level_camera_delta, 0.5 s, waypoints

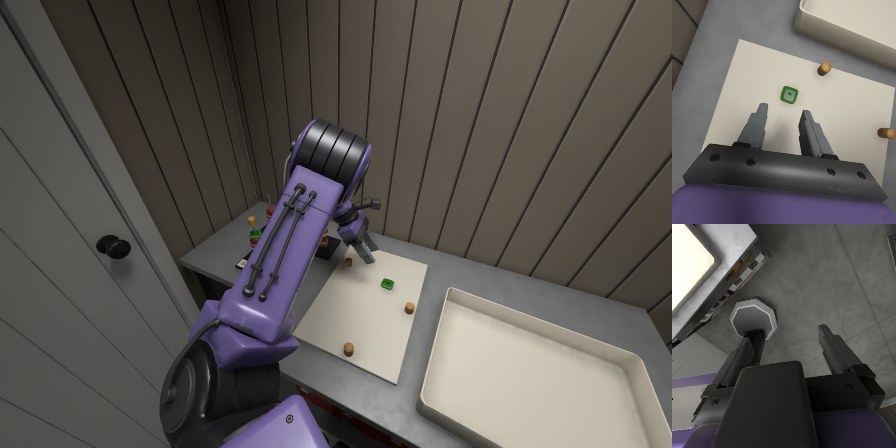R 497 263 -230, 0 100 0, 58 0 -82, 94. L 102 506 549, 54 82 -19, -34 0 -94, 45. Base. Head 55 36. Camera 620, 0 59 81, 100 0 0

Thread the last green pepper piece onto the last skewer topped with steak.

R500500500 L557544468499512498500 B500500500 E500500
